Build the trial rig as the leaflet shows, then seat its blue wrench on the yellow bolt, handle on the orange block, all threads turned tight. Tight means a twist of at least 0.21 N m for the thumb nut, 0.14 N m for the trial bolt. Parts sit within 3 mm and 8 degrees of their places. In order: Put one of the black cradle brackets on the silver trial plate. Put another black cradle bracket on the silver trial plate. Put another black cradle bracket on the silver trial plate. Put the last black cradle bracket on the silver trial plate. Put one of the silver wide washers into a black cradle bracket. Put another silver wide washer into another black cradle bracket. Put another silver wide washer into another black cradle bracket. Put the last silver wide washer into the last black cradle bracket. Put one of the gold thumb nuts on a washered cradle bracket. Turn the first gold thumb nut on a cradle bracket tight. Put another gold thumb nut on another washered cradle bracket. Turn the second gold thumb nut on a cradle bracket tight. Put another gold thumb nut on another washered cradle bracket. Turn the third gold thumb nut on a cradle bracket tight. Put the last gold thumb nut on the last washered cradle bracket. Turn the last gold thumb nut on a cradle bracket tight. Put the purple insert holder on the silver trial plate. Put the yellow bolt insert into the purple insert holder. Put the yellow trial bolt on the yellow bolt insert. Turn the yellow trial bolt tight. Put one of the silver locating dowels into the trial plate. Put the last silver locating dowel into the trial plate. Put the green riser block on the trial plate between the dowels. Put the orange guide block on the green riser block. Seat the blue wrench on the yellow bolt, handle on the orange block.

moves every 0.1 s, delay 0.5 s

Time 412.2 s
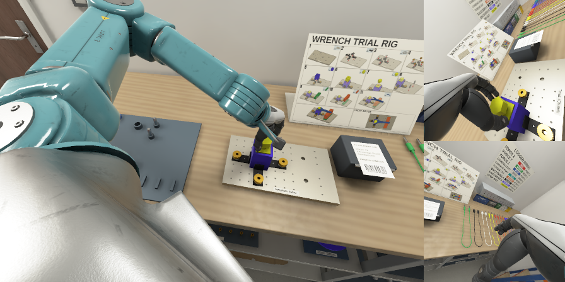C550 R638544255500600501577500564096t515488623i521606624m504606625e603501167 L537600335503600503446504416046t516484624i524423626m506423625e467533352 E550550

L500500500
hold
Lt500497500i500503500m500502500
L500500500500501500500t500494500i500506500m500508500
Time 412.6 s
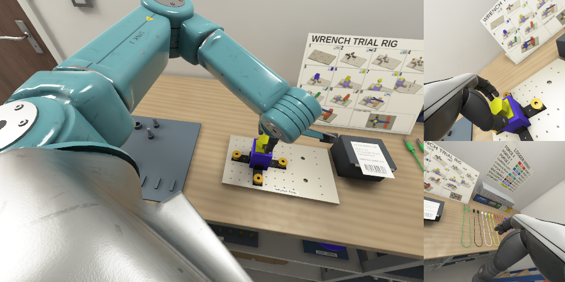C550 R638544255500600501577500564096t515488623i521606624m504606625e603501167 L538600335501600505503505400046t516484624i524423626m506423625e483533349 E550550

L500501500500503500500i500506500m500510500
L500501500500504500500t500495500i500506500m500505500
L500500500500504500500t499496500i500505500m500499500
L500500500500503500500t499496500
L500500500500504500500t500497499i499503499m500502499
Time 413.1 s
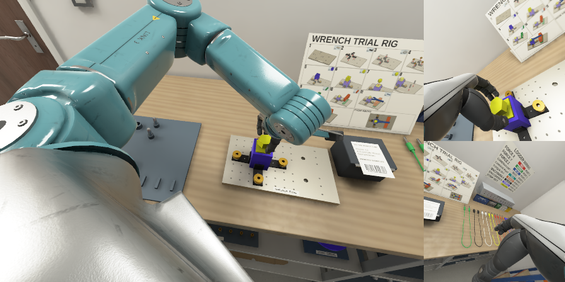C550 R638544255500600501577500564096t515488623i521606624m504606625e603501167 L537599335500600505505505400044t516483624i524424626m506424625e483533349 E550550

L500500500500511500500t501487497i499508498m500508498
L500500500500521500500t502479494i498512497m500512497e481495504
L499500500500536500500t502478493i498513496
L499500500499550500500t502478494i498513497m499511497e443496506
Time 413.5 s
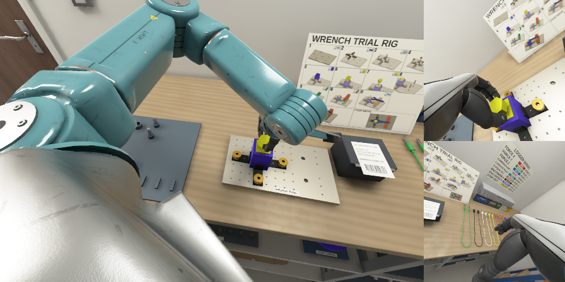C550 R638544255500600501577500564096t515488623i521606624m504606625e603501167 L537600335500600505500505400033t515477625i524430626m506429625e482533349 E550550

L499500500499554500500t501479494m499510497
L499500500500552499500t501480495i499512497e441499498
L499500500500547499500t501482495i499510497m500508497
L499501500499543500500t500485496i500509498m500507498
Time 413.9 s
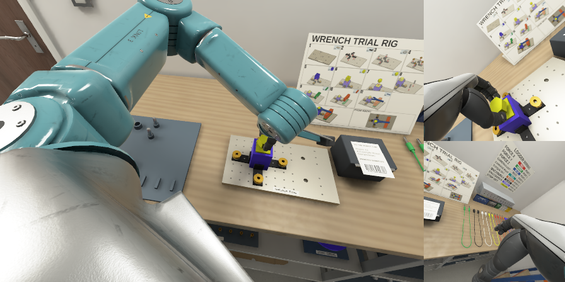C550 R638544255500600501577500564096t515488623i521606624m504606625e603501167 L538600335501600505477505403029t516475624i524432625m507432625e473531351 E550550

L499501501499538500500t500487497i500508498m500506498e477504495
L499501501499533500500t500488497e486506497
L500501500499528500500m500505498
L500501500500525500500t500489497
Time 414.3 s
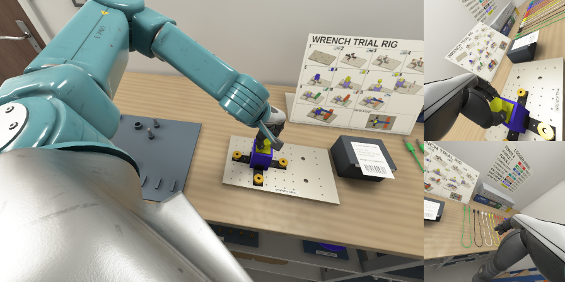C550 R638544255500600501577500564096t515488623i521606624m504606625e603501167 L537600335504600503416505445028t516475624i523432626m506432625e450531351 E550550

L500500500500523500500
L500500500500523500500t501487497m499506498
L500500500500524500500t501484496i499509498m499507498
L500500500500526500500t501482496m499508498
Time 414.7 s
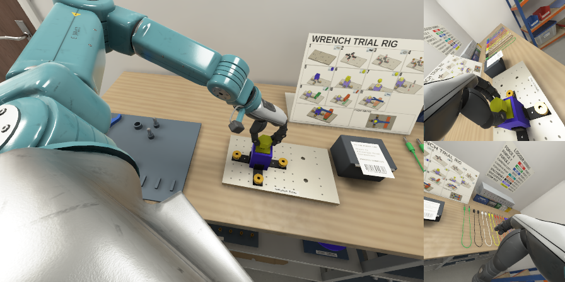C550 R638544255500600501577500564096t515488623i521606624m504606625e603501167 L537600335504600500400504495029t515476624i524432626m507432625e443532350 E550550

L500500500500531500500i498510498m500508498
L500500500500537500500
L500500500499544500500t501484496i499509498m500507498
L500501500499551500500t501486497m500506498
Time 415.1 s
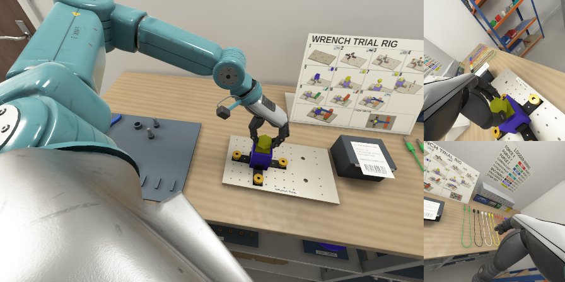C550 R638544255500600501577500564096t515488623i521606624m504606625e603501167 L537600335504600499404505529029t515476624i524432625m506432625e445532350 E550550

L501501500500555500500t501488497i499507498e554505501
L501501500500557500500t501489497m500505498
L501500500501558500500t501490498e559501492
L501500499501558500500t500489498e555496487
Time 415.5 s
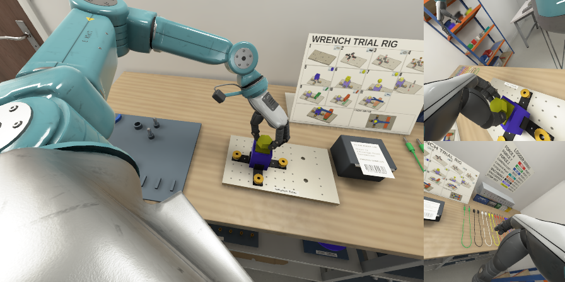C550 R638544255500600501577500564096t515488623i521606624m504606625e603501167 L537600335503600497429504570029t515476624i524432626m506432625e455536352 E550550

L500500499501558500500t500485497i499508498m499506498e550494485
L500501500501556500500t501483496
L500501500501547500500e530496488
L501500500501534501500t500483496m500506498
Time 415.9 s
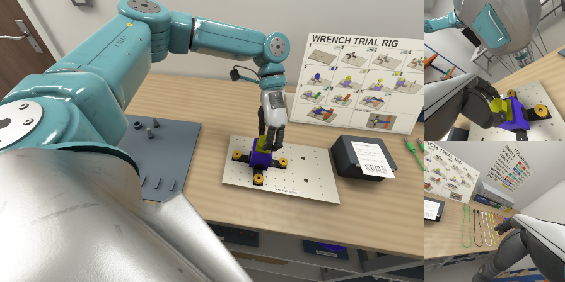C550 R638543255500600500577500564096t515488623i521606624m504606625e603501167 L537600335500600494501506600029t516476624i524432626m507432625e477538350 E550550

L500500500501518501500t500484496
L500501500501507500500
L500501501
hold
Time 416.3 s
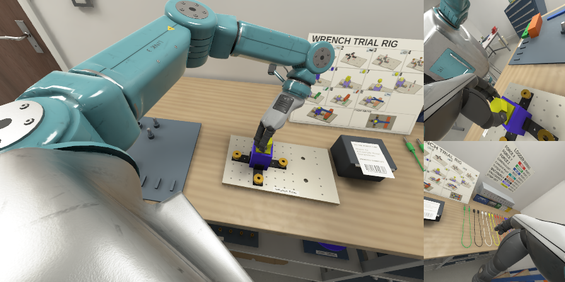C550 R638544255500600501577500564096t515488623i521606624m504606625e603501167 L537600335497600496574505567029t516476624i523432625m506433625e494536345 E550550

Lt499488498i500506499m500504499
L500500500501501500500t500496500i500502500m500502500
L500500500501503500500t500501500i500499500m500499500
L500500500500503500500t500501500m500499500
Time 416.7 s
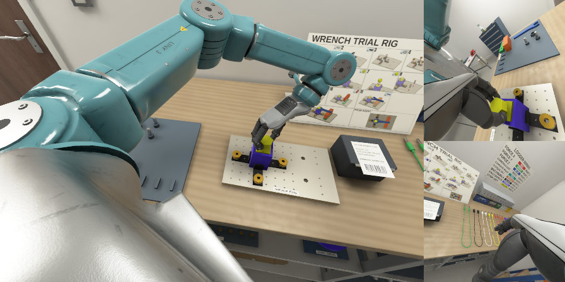C550 R638543255500600501577500564096t515488623i521606624m504606625e603501167 L537600335495600497588506548029t516476624i523432625m506432625e497536344 E550550

L500501500500500500500t500502500i500498500m500498500
L500501500500489500500t500502500i500498500m500497500
L500500500500476500500t500505500i500493500m500494500e490501505
L499500501500460500500t499505500i500493500m500493500
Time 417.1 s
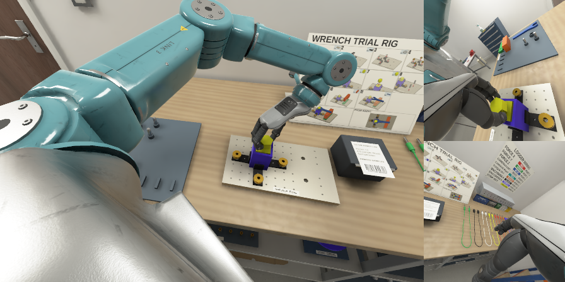C550 R638543255500600501577500564096t515488623i521606624m504606625e603501167 L537600335495600498588505547030t516477625i524431626m506432625e497535343 E550550

L499500501500448500500e467500513
L499500501500443500500
L499499501500442500500
L499500500500441500500e444500512
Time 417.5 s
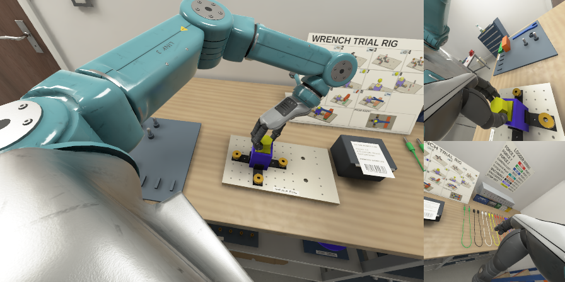C550 R638543255500600501577500564096t515488623i521606624m504606625e603501167 L537600335496600497583505555035t516479625i524429626m506429625e495536345 E550550

L500500500500441499500
L499500500500443499500e441493502
L499499500500446499500
L499499499500452499500
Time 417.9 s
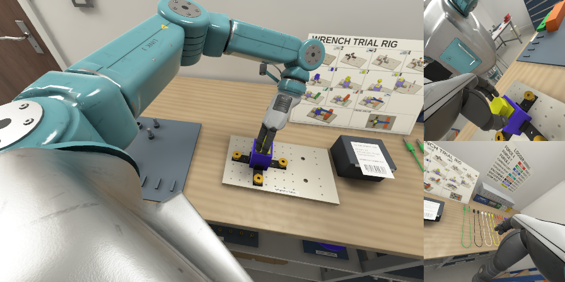C550 R638544255500600501577500564096t515488623i521606624m504606625e603501167 L538601335498600496524504597046t516484625i524423626m506423625e478537350 E550550

L500500499500458499500e470491496
L500500499500465499500
Re501502500 L500499499500470499500e484497496
L500499499499474499500
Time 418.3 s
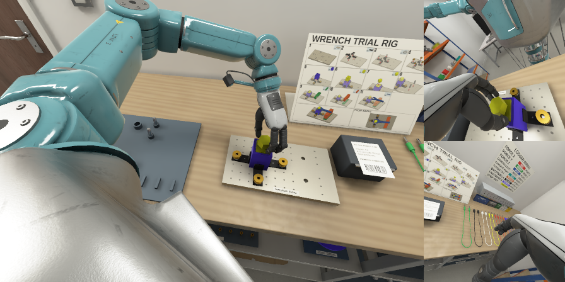C550 R638544255500600501577500564096t515488623i521606624m504606625e603501167 L537601335502600497443504582046t515484625i524423626m506423625e455535352 E550550

Re501500499 L499500499499477500500e492505498
L500500500500477500500
L501500501500475500500
L501500500500472500500
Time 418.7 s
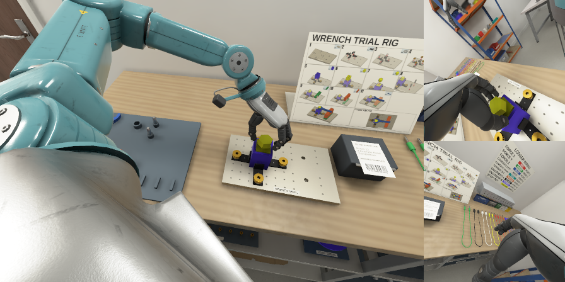C550 R638543255500600501577500564096t515488623i521606624m504606625e603501167 L537599335504600499407504537046t515484625i524423626m506423625e445530350 E550550

L500500500500469500500
L500500500501464499500
L501500500501459499500
L501499500500454500500e542501506
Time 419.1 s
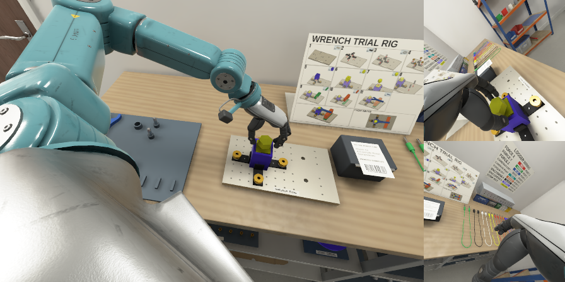C550 R638544255500600501577500564096t515488623i521606624m504606625e604502167 L537600335505600500400505503046t515484625i524423626m506423625e443533349 E550550

L501499500500449500500
L501500500500445500500e566498499
L501501499500444500500
L500500499501453501500e552500493
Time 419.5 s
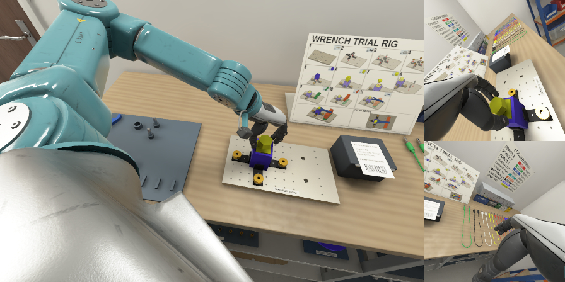C550 R638544255500600501577500564096t515488623i521606624m504606625e604502167 L537601335504600502410505456046t515484625i524423626m506423625e449536351 E550550

L500501499501466502500e539493492
L500500500500482501500
L500499500500494501500
L499500500500499501500
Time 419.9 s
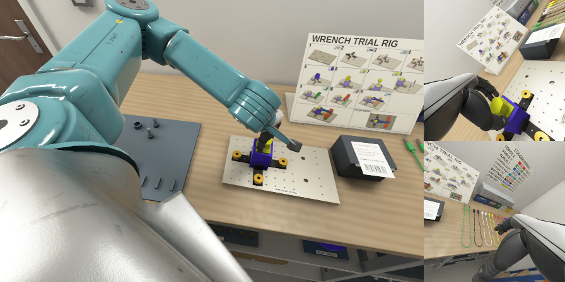C550 R638544255500600501577500564096t515488623i521606624m504606625e604502167 L538600335503600504465505406046t515484625i524423626m506423625e473536351 E550550

hold
Lt500495500i500504500m500503500
L500500500500502500500t500493500i500506500m500505500
L500500500500503500500i500506500m500505500
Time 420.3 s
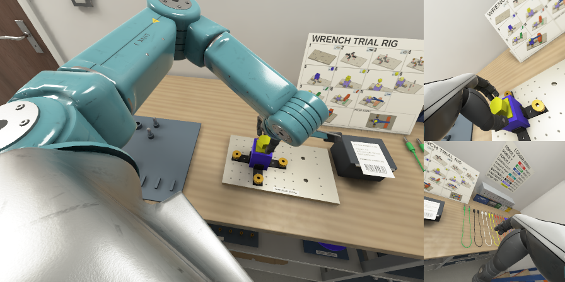C550 R638543255500600501577500564096t515488623i521606624m504606625e603502167 L537600335501600505506505400046t515484625i524423626m506423625e483534349 E550550

L500500500500503500500t500495500i500506500m500505500
L500500500500503500500t500496500i500505500m500505500
L500500500500504500500t500498499i500502499m500501499
L500500500500505500500t500489497i499506498m500504498
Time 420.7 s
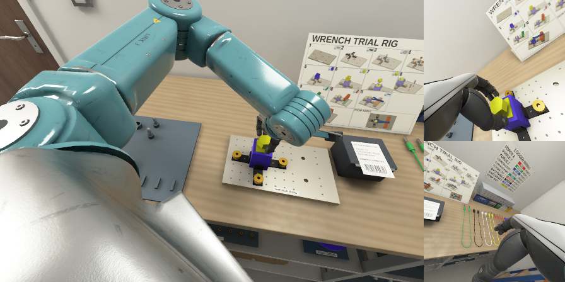C550 R638543255500600501577500564096t515488623i521606624m504606625e604502167 L537600335500600505506505400042t516482625i524425626m506424625e483534349 E550550

L500500500500511500500t501480494i499510497m500508497
L500500500500521500500t501477493i499512497m500510497e481493504
L500500500499537500500t502477493i499513497
L500500500499550500500t502476493i498514497m499511497
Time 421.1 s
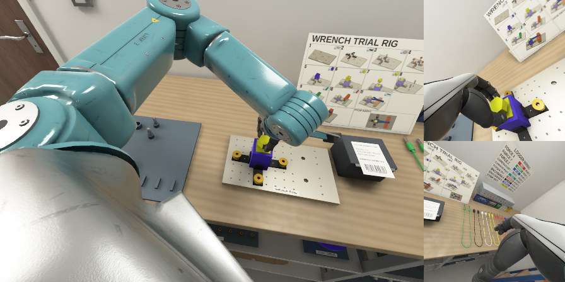C550 R638543255500600501577500564096t515488623i521606624m504606625e604502167 L537600335500600505502505400032t516477625i524430626m506430625e482534349 E550550

L499500500500554499500t502477493e436497503
L499500500500552499500m499510497
L500501500500548500500t501480494i499512497m500509497
L500501500499543500500t501483495i499510497m500507497
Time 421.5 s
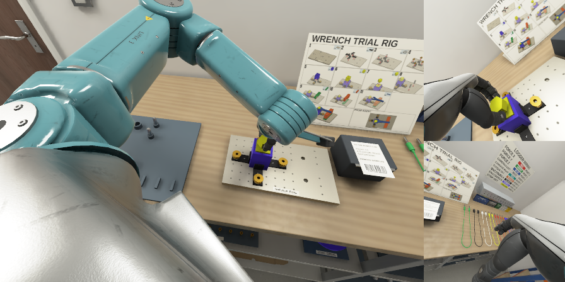C550 R638544255500600501577500564096t515488623i521606624m504606625e603502167 L537601335501600505478505403029t516474624i524431625m507430624e473532351 E550550

L499501500499538500500t501485496m500506498
L500501500500533500500t501486497i499509498e488502497
L500500500500529500500
L500500500499526500500t502484496e497501500
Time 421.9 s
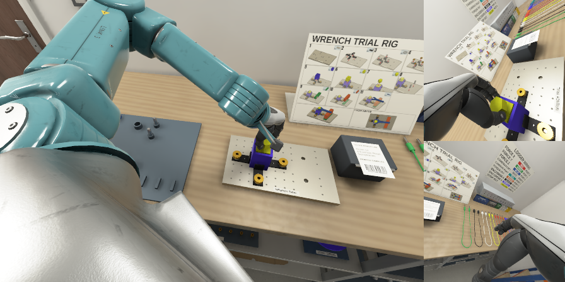C550 R638544255500600501577500564096t515488623i521606624m504606625e604502167 L537601335503600503417504445028t516474624i524431626m506431625e450532351 E550550

L500501500500523499500
L500501500500523500500
L500500500500524500500
L500501500500526500500t501485497i499508498
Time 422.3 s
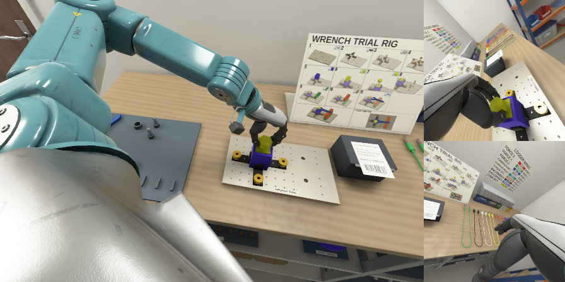C550 R638544255500600501577500564096t515488623i521606624m504606625e604502167 L537601335504600500400504495029t515475624i524431625m506431624e444532350 E550550

L500501500500531500500
L500500499500537500500
L500500499500544500500
L500501499500551500500t501487497m500505499e544504503
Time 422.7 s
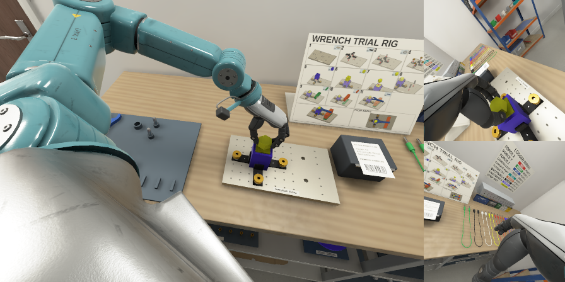C550 R638543255500600501577500564096t515488623i521606624m504606625e604502167 L537601335504600499404504529029t515475624i524431626m506431625e445533350 E550550

L501501499499555500500i499507498
L501501499500557500500t502488497m500504499
L501501499500558500500e557502492
L501501499500558500500t501488497
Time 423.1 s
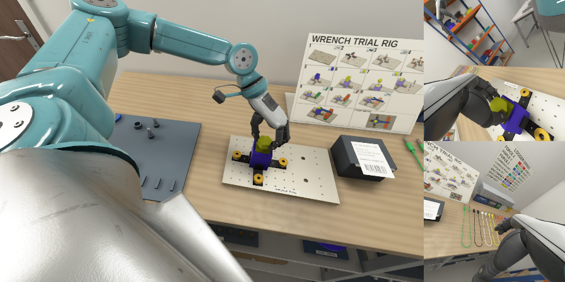C550 R638544255500600501577500564096t515488623i521606624m504606625e604502167 L537601335503600497429504570029t515475624i524431626m506431625e454536352 E550550

L500501499501558501500t501486496e551495485
L500501499501557501500t500484496i500508498m500505498
L500500500501547501500t500483496i499509498m500506498
L500500500501534500500t501481495i499510498m500507498e519494491
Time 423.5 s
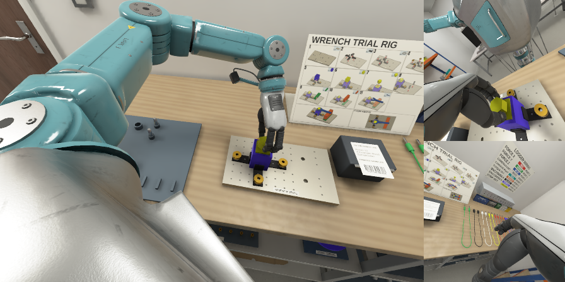C550 R638544255500600500577500564096t515488623i521606624m504606625e604502167 L538602335501600495501505600029t516475624i523431625m506431625e477539351 E550550

L500500500501518500500
Lt500482495
L499501501501501500500t500483495
Lt500484496i499509498m499506498
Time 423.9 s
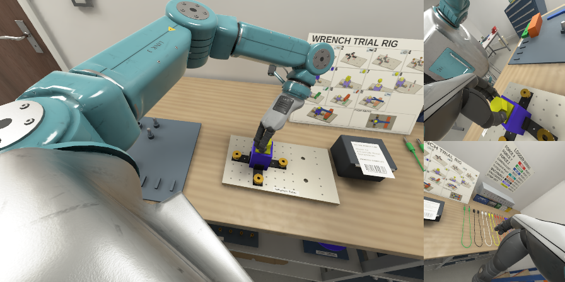C550 R638544255500600501577500564096t515488623i521606624m504606625e604502167 L537601335496600496574506567029t516475624i524431625m506431625e494537345 E550550

hold
L500500500t500488497i499507498m500505498
L500500500500502500500t500495499i500503499m500502499
L500500500500503500500t500501500i500499500m501500500
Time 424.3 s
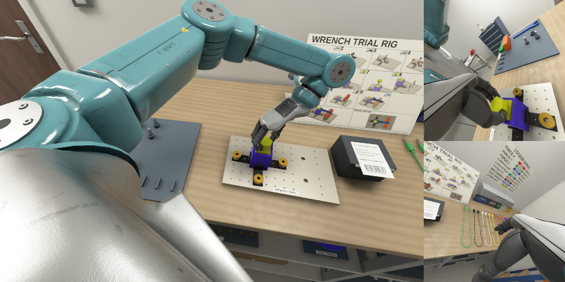C550 R638544255500600501577500564096t515488623i521606624m504606625e604502167 L538601335495600497587505549029t516475624i524431626m507431625e497536344 E550550

L500500500500503500500t500501500m500499500
Lt500501500i500498500m500498500
L500500500501491500500t500502500i500497500m500497500
L500500500501477500500t500505500i500494500m500495500
L500500500500461500500t499506500i500494500m500494500
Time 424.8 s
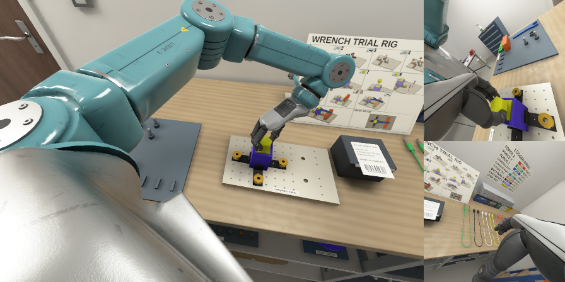C550 R638544255500600501577500564096t515488623i521606624m504606625e604502167 L537601335496600497588505547030t516476624i524431625m506431625e497536343 E550550

L500500501500449500500e469503513
L499500501500443500500
L499500501500442500500e450497514
L499500500499441499500
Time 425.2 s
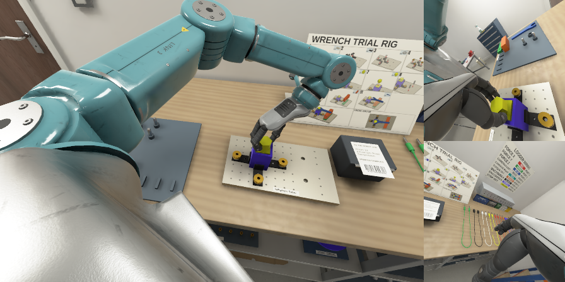C550 R638544255500600501577500564096t515488623i521606624m504606625e604502167 L538601335496600498584505554035t516478624i524428626m507428625e495537344 E550550

L499499500499441499500
L499499500500443499500e442495503
L500499500500445499500
L500500499500451499500
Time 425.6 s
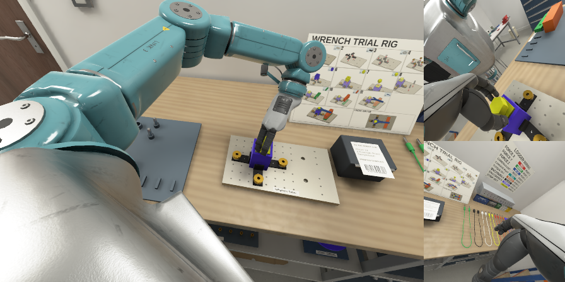C550 R638544255500600501577500564096t515488623i521606624m504606625e604502167 L538602335498600496526504597046t516483624i524423626m506423625e479537350 E550550

L500500500500457499500e468489495
L500499500500465499500
L500499499500471499500e485494497
L500501499499475500500
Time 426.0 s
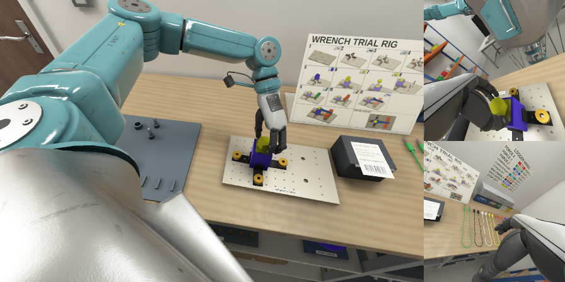C550 R638544255500600501577500564096t515488623i521606624m504606625e604502167 L538602335502600497445504583046t516484624i524423626m506423625e456535352 E550550

Re500502500 L500500500499476500500e490506498
L500498500500477500500
L499500499500476500500
L500500500500474500500
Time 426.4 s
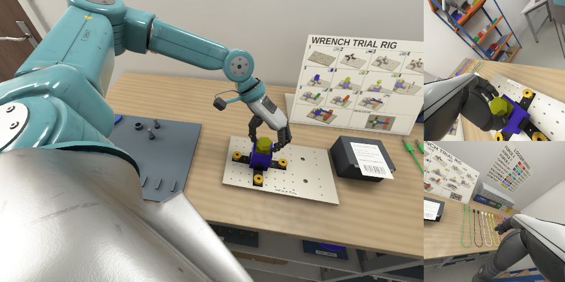C550 R638545255500600501577500564096t515488623i521606624m504606625e604503168 L538602336504600499408504538046t516484624i524423626m506423625e446533350 E550550

L501500500500470500500
L501500500501465500500
L501499500501460499500
L501499500500454499500
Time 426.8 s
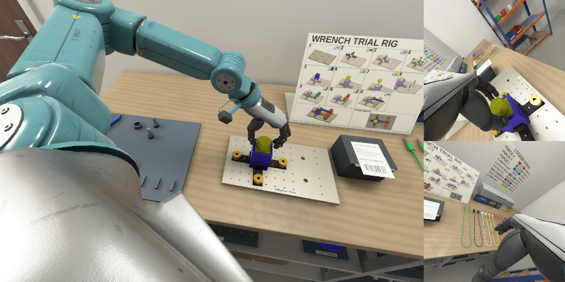C550 R638543255500600501577500564096t515488623i521606624m504606625e604502167 L537601335504600500400504504046t516484624i524423626m506423625e443533350 E550550

L501500500500449499500e552502505
L501501500500445500500e565497501
L501500500500444501500
L501499499501452501500e556502492
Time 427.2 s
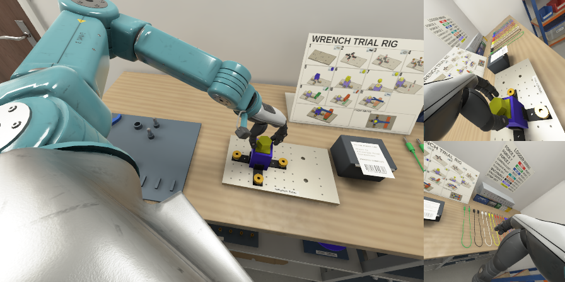C550 R638544255500600501577500564096t515488623i521606624m504606625e604502167 L537601335504600502409504459046t516484624i524423626m506423625e448536351 E550550

L500500499501465501500e541495491
L499500499500480501500
L499500500
hold
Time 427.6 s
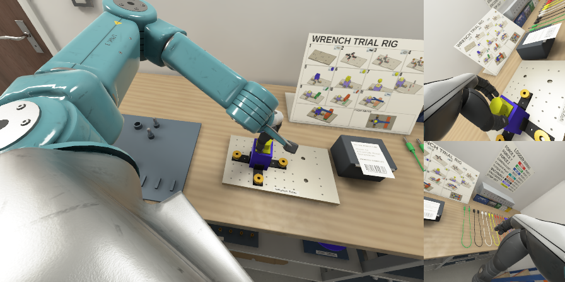C550 R638543255500600501577500564096t515488623i521606624m504606625e604502167 L538601335503600504462504408046t516484624i524423626m506423625e472536351 E550550

hold
L500501500500501501500t500497500i500503500m500502500
L500500500500503500500t500494500i500505500m500507500
L500500500500504500500i500505500m500510500
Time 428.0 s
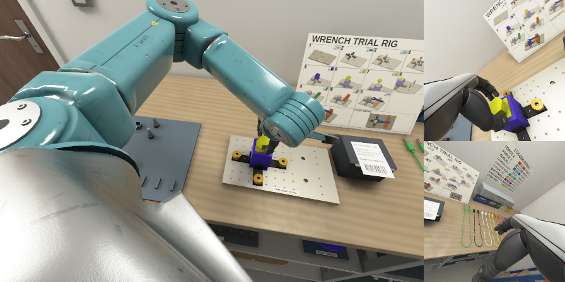C550 R638544255500600501577500564096t515488623i521606624m504606625e604502167 L537601335501600505505505400046t516484624i524423626m506423625e482535349 E550550

L500500500500504500500t499495500i500505500m500504500e498497500
L500500500500503500500t499496500i500506500m500499500e500496499
L500500500500505500500t500496500m500498500
L500501500500511500500i500502499m500503499
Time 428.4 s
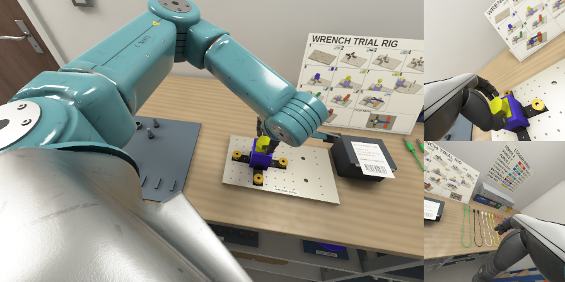C550 R638544255500600501577500564096t515488623i521606624m504606625e604502167 L537601335500600505504505400043t516482624i524424626m506424625e482535349 E550550

L500501500500521500500t501488497i499507498m500508498
L499500500500536500500t502479494i498511497m499512497
L499500500500549500500t502477493i498512497m499511497e445495506
L499500500500554500500t501477493i499513497m499512497
